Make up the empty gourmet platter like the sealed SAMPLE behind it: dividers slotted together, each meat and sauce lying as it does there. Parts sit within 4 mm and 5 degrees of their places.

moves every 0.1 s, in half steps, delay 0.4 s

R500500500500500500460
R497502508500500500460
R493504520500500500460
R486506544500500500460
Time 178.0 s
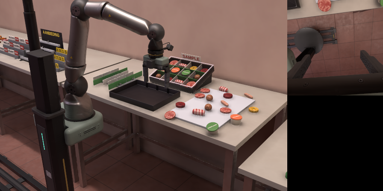C523 R512629594500600500573500431110e431549627

R476510571500500500460
R468514593500498500485
R465518605
R463520614
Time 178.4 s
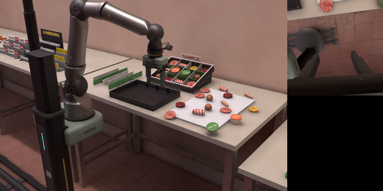C523 R511629597500600500573500431055e430549628

R462520615
R462518615500498500500
R462518615
R463518614502498501500
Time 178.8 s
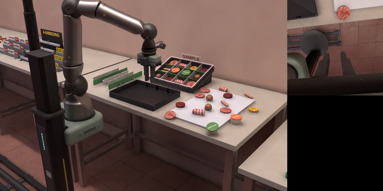C523 R504633618500600500573500432025e420547632

R463518614502498501500
R463518614
R462518613502498501500
R463520614502496501500
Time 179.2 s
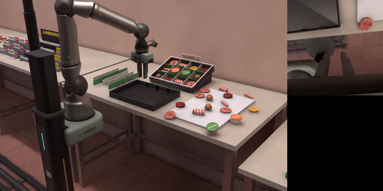C523 R496637643500600499574499433025e412547634

R464520617
R462518615
R463518614501498498500
R463520614
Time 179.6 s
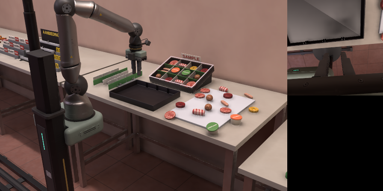C523 R488641668500600499575500434025e411547635

R463520614502498501500
R463518614502498501500
R462518615
R462518615502498501500e567520550
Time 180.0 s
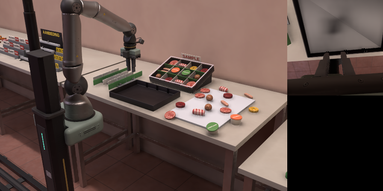C523 R479645693501600499576499435025e417547638

R463520614
R466520613501498498500
R462518615501498498500
R464518609
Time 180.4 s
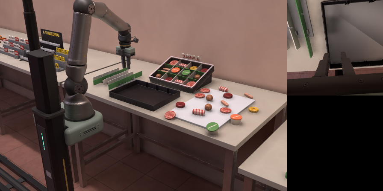C523 R471650719500600499577500436025e430550647

R469516596
R475512573
R485508546
R494504525
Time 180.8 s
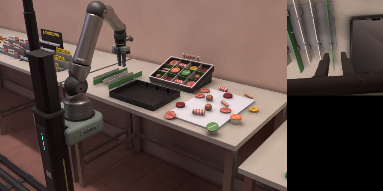C523 R463654744500600499578499437025e443556662

hold
hold
hold
hold
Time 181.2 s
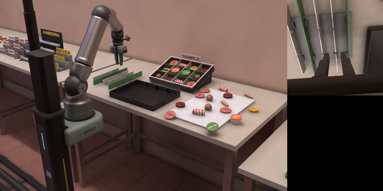C523 R458656758500600500578500437025e446563675

R500516500
R502534501
R507558505
R509578504
R508586503
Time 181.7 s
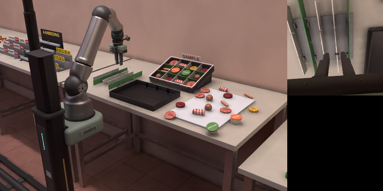C523 R458656759500600500578500437025e447564675

R504582501
R502562501
R500540500e515518513
R500518500
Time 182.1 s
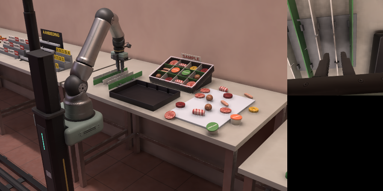C523 R460671759500600500578500437025e450568680

hold
hold
R498500499
R500500500500500500476
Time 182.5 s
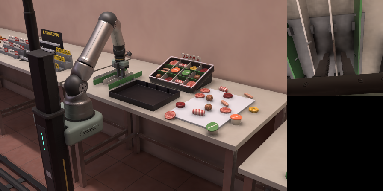C523 R460683759500600500578500437025e453573685

R500500500
hold
hold
R500498500
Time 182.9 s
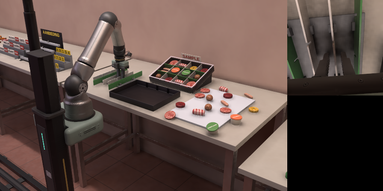C523 R460683760500600500578500437025e453573685

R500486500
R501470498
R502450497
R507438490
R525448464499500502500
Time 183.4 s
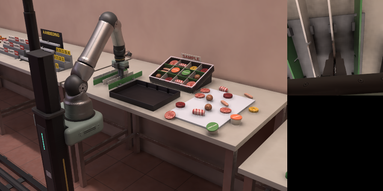C523 R460683760500600500578500437002e453573685

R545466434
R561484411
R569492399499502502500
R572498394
